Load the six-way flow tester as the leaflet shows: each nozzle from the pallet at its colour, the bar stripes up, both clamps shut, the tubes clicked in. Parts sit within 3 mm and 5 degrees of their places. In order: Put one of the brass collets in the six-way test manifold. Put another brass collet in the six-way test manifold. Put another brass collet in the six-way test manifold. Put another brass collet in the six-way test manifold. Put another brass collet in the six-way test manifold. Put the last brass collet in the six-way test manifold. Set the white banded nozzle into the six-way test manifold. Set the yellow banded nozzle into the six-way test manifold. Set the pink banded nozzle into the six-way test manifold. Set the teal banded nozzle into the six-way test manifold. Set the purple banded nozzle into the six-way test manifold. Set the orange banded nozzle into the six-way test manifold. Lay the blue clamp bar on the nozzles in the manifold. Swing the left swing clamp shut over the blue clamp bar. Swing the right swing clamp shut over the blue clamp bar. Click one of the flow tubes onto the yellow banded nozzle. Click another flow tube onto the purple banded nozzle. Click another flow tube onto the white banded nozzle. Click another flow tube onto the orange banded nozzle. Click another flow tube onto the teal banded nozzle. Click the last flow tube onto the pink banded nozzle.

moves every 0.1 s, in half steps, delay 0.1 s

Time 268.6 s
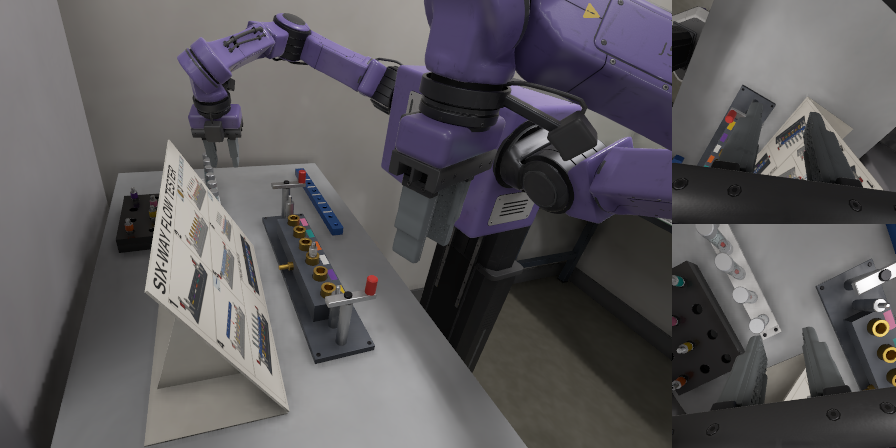C532 R445589446504596526599493510036e473530510 L528554329499600500427500431041e606525316

R364570474473476502500e479574470
R364572464473476502500e477576448
R366574462473476502500
R373576463476478501500
R400574471480482503500
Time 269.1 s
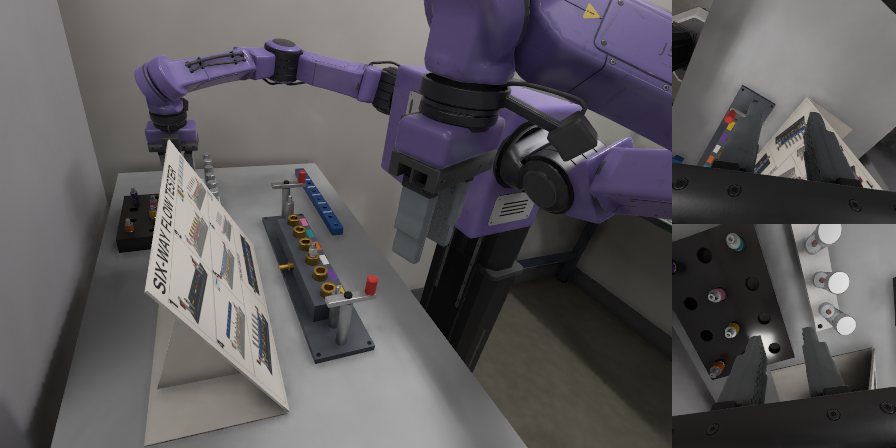C532 R420602443502599510596496526036e469544505 L527554329499600500427500431041e606525316

R432566477486486503500
R463546485
hold
hold
R499504497
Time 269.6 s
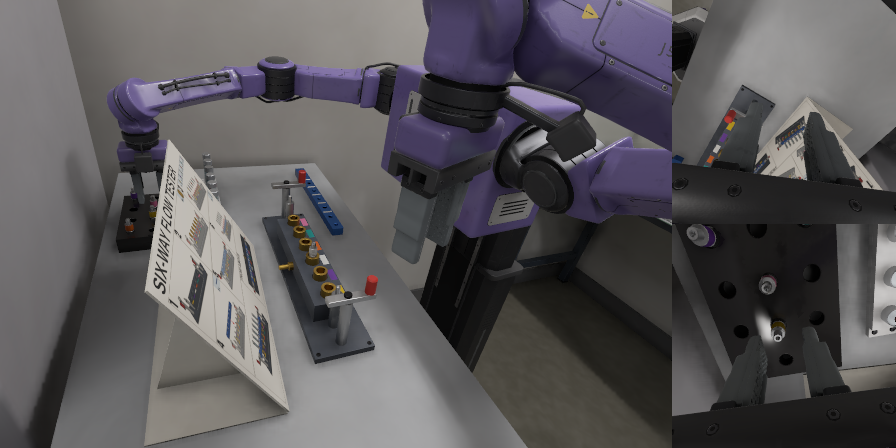C532 R406613440501600501594499535036e468551495 L527554329500600500427500431041e606525316

hold
hold
R498516499
R496530499
R494544498498500499500
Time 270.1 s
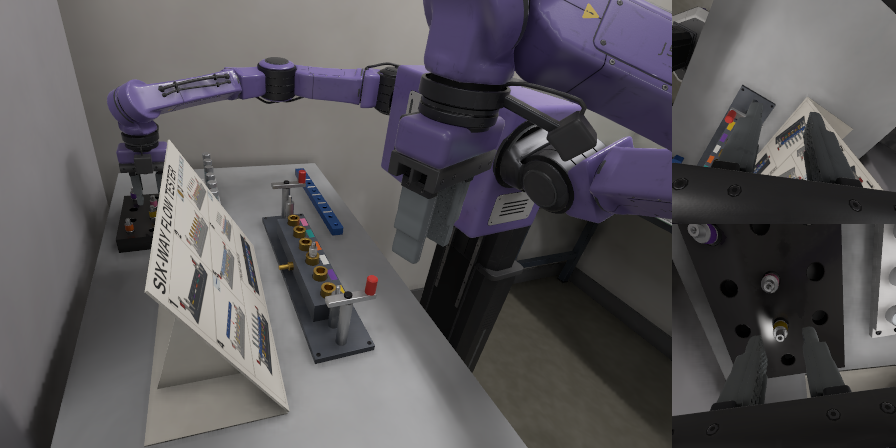C532 R406613439500600501594500535036e468552495 L527554329500600500427500431041e606525316

R494548498
R494544498
R498536499
hold
R500510500
